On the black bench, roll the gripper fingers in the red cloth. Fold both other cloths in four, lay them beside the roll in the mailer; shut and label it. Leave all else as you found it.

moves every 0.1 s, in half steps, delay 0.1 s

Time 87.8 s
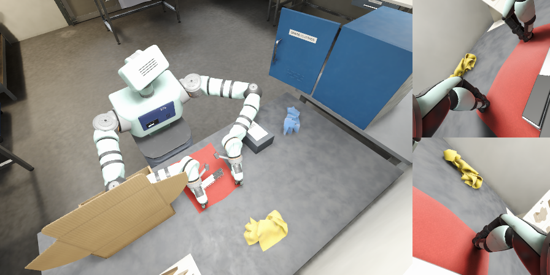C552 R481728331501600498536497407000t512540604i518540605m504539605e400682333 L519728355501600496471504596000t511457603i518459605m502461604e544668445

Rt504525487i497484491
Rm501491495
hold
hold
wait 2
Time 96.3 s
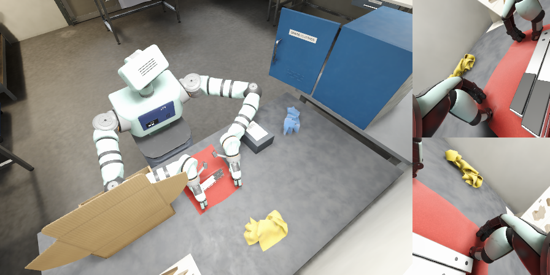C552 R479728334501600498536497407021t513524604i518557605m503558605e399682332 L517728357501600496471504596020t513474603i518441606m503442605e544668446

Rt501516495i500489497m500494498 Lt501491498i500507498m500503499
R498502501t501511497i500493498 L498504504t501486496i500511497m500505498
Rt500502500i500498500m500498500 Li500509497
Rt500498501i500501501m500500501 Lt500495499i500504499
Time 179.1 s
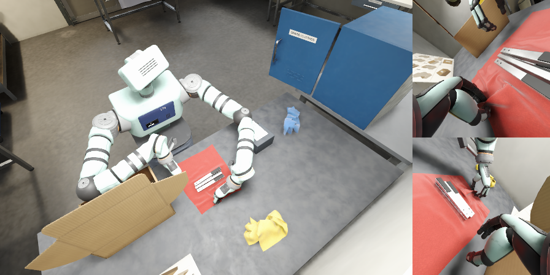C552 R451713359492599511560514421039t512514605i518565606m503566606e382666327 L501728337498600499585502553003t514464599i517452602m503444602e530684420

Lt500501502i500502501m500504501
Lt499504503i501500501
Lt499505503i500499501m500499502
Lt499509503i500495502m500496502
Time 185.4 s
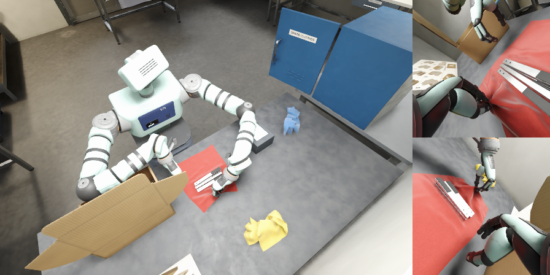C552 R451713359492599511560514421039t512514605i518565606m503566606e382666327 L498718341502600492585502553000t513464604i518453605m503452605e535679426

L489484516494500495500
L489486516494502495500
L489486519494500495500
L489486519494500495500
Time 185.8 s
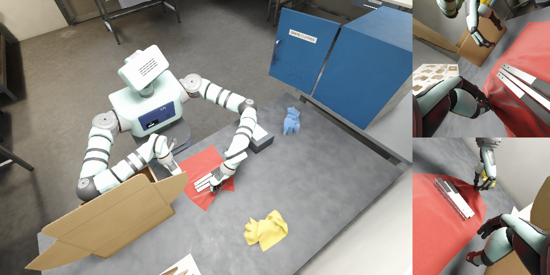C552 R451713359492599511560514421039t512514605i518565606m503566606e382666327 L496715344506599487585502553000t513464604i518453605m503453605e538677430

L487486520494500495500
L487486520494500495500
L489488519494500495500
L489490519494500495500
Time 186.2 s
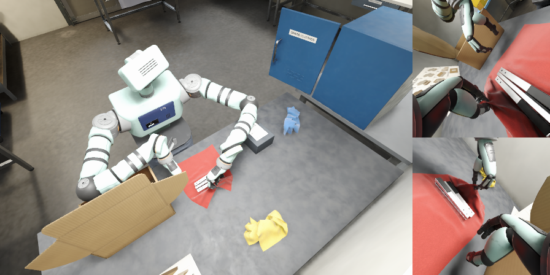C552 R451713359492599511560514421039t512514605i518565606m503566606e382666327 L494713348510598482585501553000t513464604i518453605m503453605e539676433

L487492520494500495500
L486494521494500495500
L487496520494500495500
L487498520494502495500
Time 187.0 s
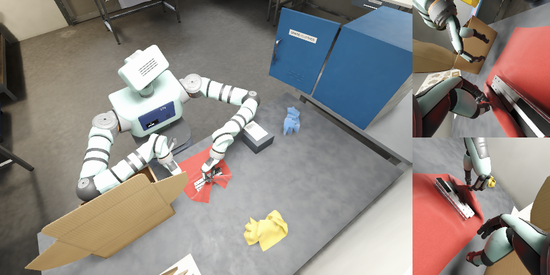C552 R451713359492599511560514421039t512514605i518565606m503566606e382666327 L490712356518594471585500553000t513464604i518453605m503453605e542675440

L487504520491500494500
L487506520492500496500
L489506519495500496500
L492506516
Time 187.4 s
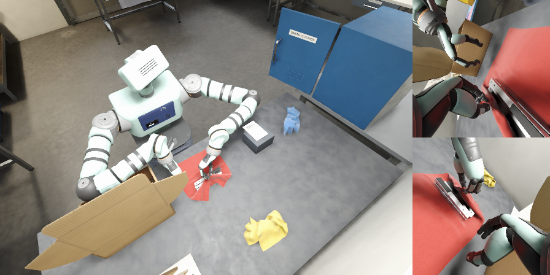C552 R451713359492599511560514421039t512514605i518565606m503566606e382666327 L487714360522591465585500553000t513464604i518453605m503453604e543677443

L491506514498500497500
L490508513496500498500
L490508513496500498500
L491508514e502504506
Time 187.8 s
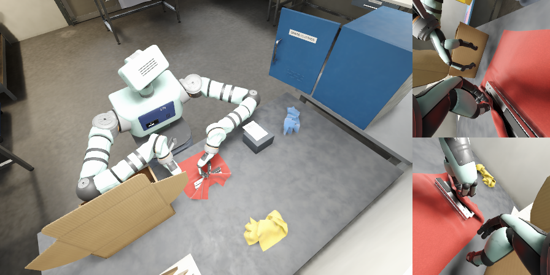C552 R451713359492599511560514421039t512514605i518565606m503566606e382666327 L486716363523590463585501553000t513464604i518453605m503453604e544679445

L493508513496500498500e500506507
L493508510e499508506
L494506509499500498500
L495504506499500498500
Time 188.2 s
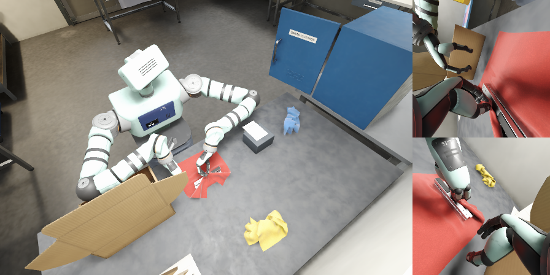C552 R451713359492599511560514421039t512514605i518565606m503566606e382666327 L484718365524589461585501553000t513464604i518453605m503453604e544680446

hold
hold
hold
hold
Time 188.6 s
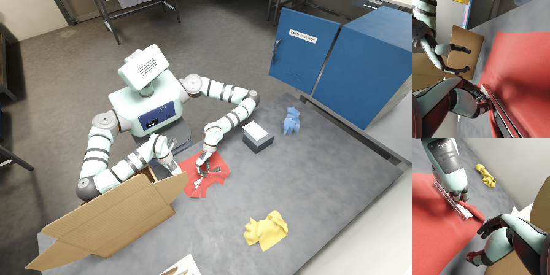C552 R451713359492599511560514421039t512514605i518565606m503566606e382666327 L484719365525588460585500553000t513464604i518453605m503453604e544680447

hold
hold
hold
hold
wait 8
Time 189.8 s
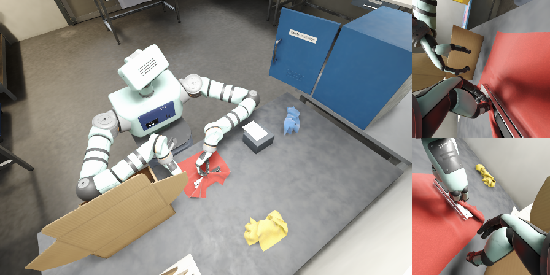C552 R451713359492599511560514421039t512514605i518565606m503566606e382666327 L484719365525588460585500553000t513464604i518453605m503453604e544680447

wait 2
L498498504
L496500505
L495504506
L493506508
L493508508
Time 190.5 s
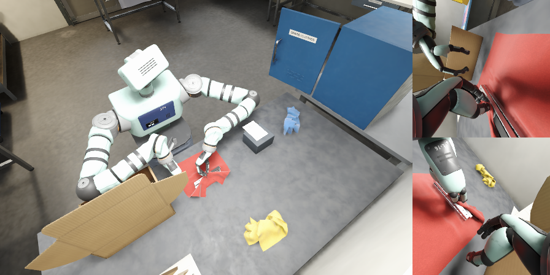C552 R451713359492599511560514421039t512514605i518565606m503566606e382666327 L484720366525588460585500553000t513464604i518453605m503453604e544681447

L494508509
L494508509
L493510508
L495512506
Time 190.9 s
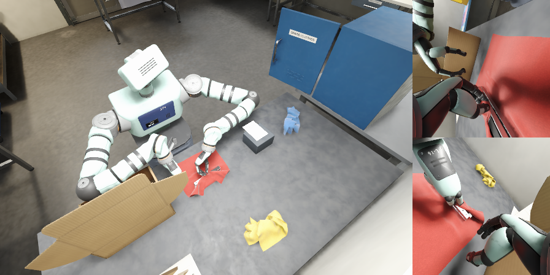C552 R451713359492599511560514421039t512514605i518565606m503566606e382666327 L482722368525588460585501553000t511464603i518453605m503453604e544683448

L496516505
L498518504
L500518503
L501516502
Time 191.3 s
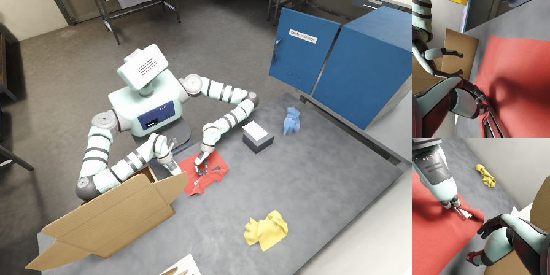C552 R451713359492599511560514421039t512514605i518565606m503566606e382666327 L482724369525588459585501553000t510464603i518453605m503455602e543684448

L503516500
hold
hold
hold
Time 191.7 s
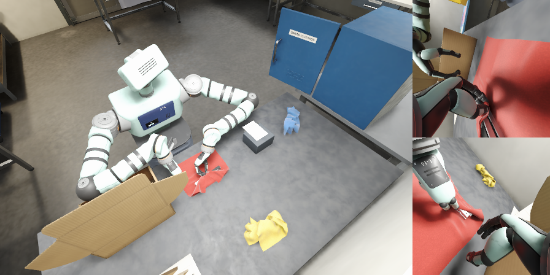C552 R451713359492599511560514421039t512514605i518565606m503566606e382666327 L482725369525588459585501553000t510465603i518453605m503454603e543685448

hold
hold
hold
hold
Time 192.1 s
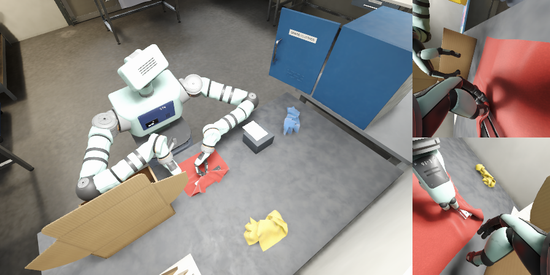C552 R451713359492599511560514421039t512514605i518565606m503566606e382666327 L482725369525588459585501553000t510465603i518453605m503454603e543685448

hold
hold
hold
hold
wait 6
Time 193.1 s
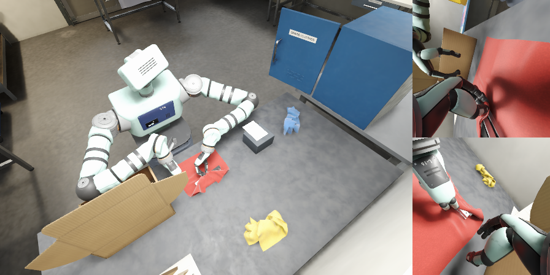C552 R451713359492599511560514421039t512514605i518565606m503566606e382666327 L482725369525588459585501553000t510465603i518453605m503454603e543685448

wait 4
L501502502t503497499
L500500503t503501500i499500500m500497502
Lt503508501i500495501m500494503
L500500500t503509501i500494500m500493502
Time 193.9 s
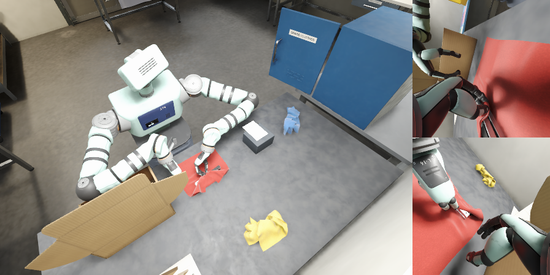C552 R451713359492599511560514421039t512514605i518565606m503566606e382666327 L482725369525588460585501553000t510466603i517452605m503454603e543685448

Lt504510501i500494500m500492502
Lt501505500i500497500m500494501
Lt500502500
Lt500502500i500497500m500495501
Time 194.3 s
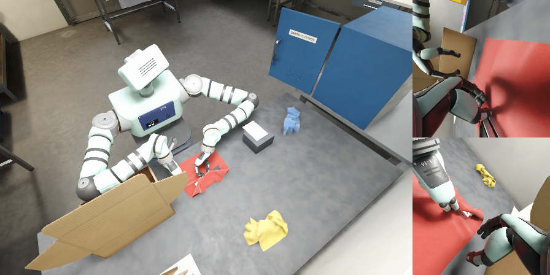C552 R451713359492599511560514421039t512514605i518565606m503566606e382666327 L482726369525588460585500553016t513475604i518447605m503446605e543685448

Lt500502500m500495500
Lt500503500i500497500m500495500
Lt500504500i500496500m500494500
Lt500504500m500496500
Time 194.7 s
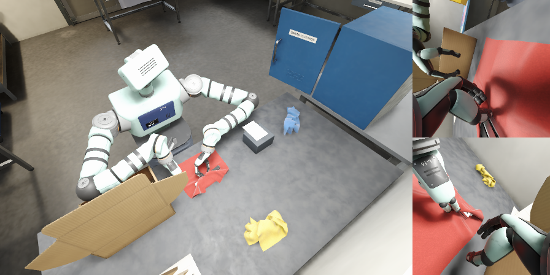C552 R451713359492599511560514421039t512514605i518565606m503566606e382666327 L482726369525588460585500553023t513477604i518444605m503440605e543685448

Lm500499500
Lt500502500i500498500m500501500
Lm500502500
Lt500501500
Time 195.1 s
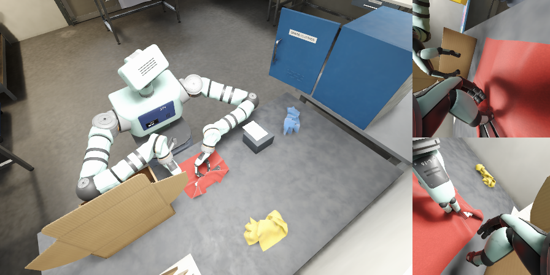C552 R451713359492599511560514421039t512514605i518565606m503566606e382666327 L482726369525588460585500553027t513480604i518441605m503439605e543685448

hold
hold
R502498499499500498500m500499500 L498494504
R504498495498502497500t501502500i500497500m500497500 L498492504
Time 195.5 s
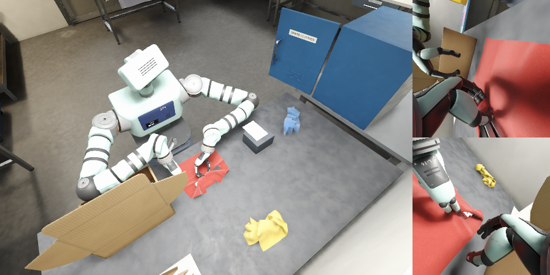C552 R452713359492599511560513421039t512513605i518565606m503565606e382666327 L482725369525588460585500553028t512480604i518440605m503440605e543685449

R507498490495504496500t501506499m500498499 L496486505
R511498484493504498500t500503500m500498500 L495480506
R512498483492504496500t500504499i500497499m500498499 L498478507501498502500
R512498483492504493500t501510498i499492498m500495499 L500476507504494505500t500499500i500502500m500502500
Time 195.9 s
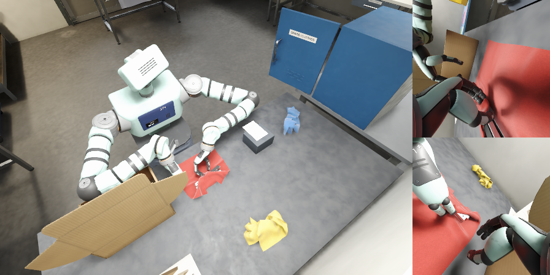C552 R454713355495600507557509419032t513517604i518562605m503563605e383667327 L482722370524589461584501554028t512481604i518440605m503440605e544683449

R514498482492504493500t500503500i500496500m500496500 L505474506507488510500t501496500
R514498482494504495500t500503500i500498500m500499500 L511472504512480516500t500498500i500501500m500502500
R514498482492504496500t500509498i500494499m500497499 L515472503513478517500t500498500i500501500
R514498482491504494500t500502500i500497500m500496500e506516501 L520474503513476517500t500493498i500505499m500503499
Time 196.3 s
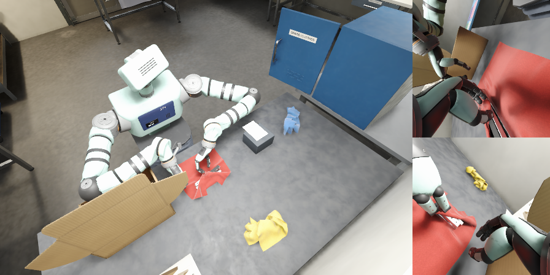C552 R458713351498600501555502417022t513523604i518557605m503559605e384668327 L484717371519594471576504564023t513478604i518442605m504442605e545678450

R514498482492504493500t500501501e506518501 L522478499509476516500t500501500i500501500m500501500
R514496482492504493500t500499502i500499501m500497501e506514501 L524484495505474514500t500495499i500503499m500502499
R515496483492504493500t500501501i500497501m500496501 L528490491501472512500t500502501i500500501m500501500
R515498483492506496500i500499500m500499500 L533492490499470511500t500498500i500501500
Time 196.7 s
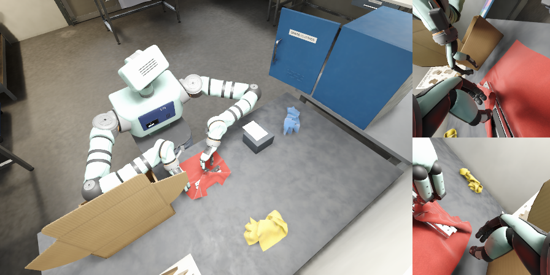C552 R462713346503600496552495415016t513525605i518554605m503555605e385671327 L490714370514597479561509579017t513475604i518445605m504444605e546675453

R515498483492506496500t501510497i500494498m500496499 L534494489497470510500t501493498i500505499m500503499
R515496483494506495500t500501500i500499500m500498500 L533496487496470508500t500501500i500501500m500499500
R515498483495508496500t500505498i500496499m500498499 L532496486497470510500t500496500i500503500m500501500
R515498483493508498500t500509497i500494498m500497499 L533496484497470510500t499503502i500499501m500500501
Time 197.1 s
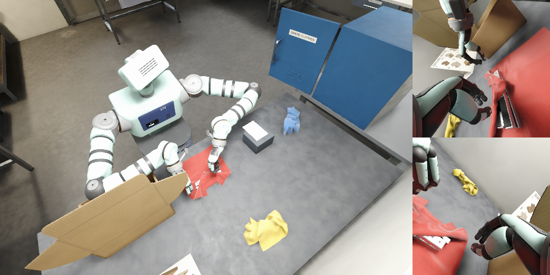C552 R466713342505599491547489413009t513530604i518550605m504552605e388671328 L497713367511597480540514590014t513473603i518447605m504445604e546676456

R515496483492506496500t499497501i500501501m500500501 L535496486496470508500t500499500
R515496483492506496500m500501501 L533496487496470508500t501493498i500505498m500503499
R516496485494506495500i500505502m500501501 L533496487497468510500t500499500i500501500m499500500
R518496484494508495500 L533496484497468510500t500502501m500502500
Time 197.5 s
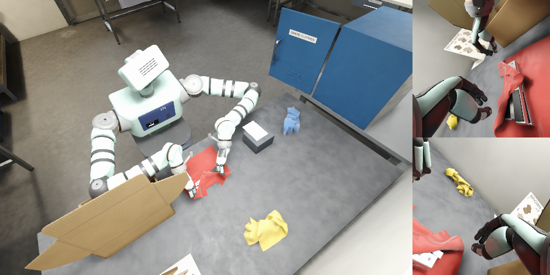C552 R469713338506599486543484411009t513529604i518551605m503552605e390672328 L504713364508598480520518596009t513470603i518449604m504447605e546677457

R517496482493508498500 L533496484497470510500t500501500i500499500m500500501
R515496483493506498500 L533496487496470508500t500502501i500499501m500501501
R513496485494506495500 L531496488498472507500m500501500
R513496487494506495500 L529496488498474507500
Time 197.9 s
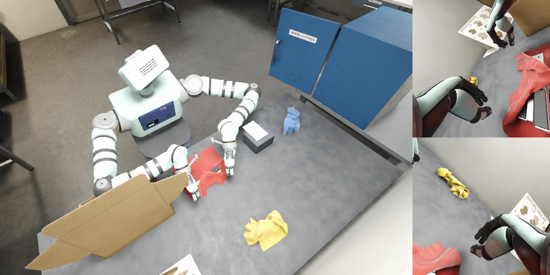C552 R474713333508598480537478410012t512527605i518552606m504551605e394672330 L513713361505598480493520598012t513472604i518448605m503447606e546678457

R510498490496504498500 L520496490498480507500
R505498494497504500500 L512496496498486504500
R500496497 L504496499
R498496501499500498500
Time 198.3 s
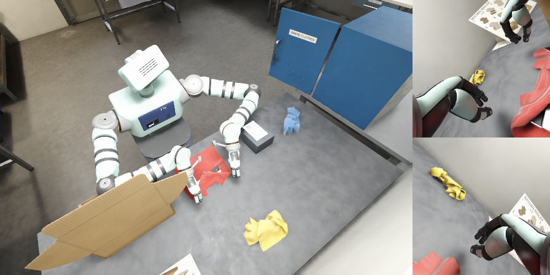C552 R476713331508597478535476409012t512527605i518552606m504551605e396673330 L517713359504598479481521596012t513473605i518448606m503448605e546679456

hold
hold
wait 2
R496496501
hold
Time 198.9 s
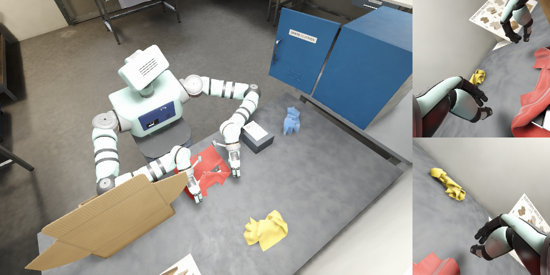C552 R476713332509597477535476409012t512527605i518552606m504551605e396673330 L517713359504598479481521596012t513473605i518448606m503448605e546679456

hold
hold
R495498504 L494496499502504499500
R490498507503498500500t500499500i500501500m500501500 L490496497502510499500t500501500m500499500
R485496514505494504500 L485498494503518500500
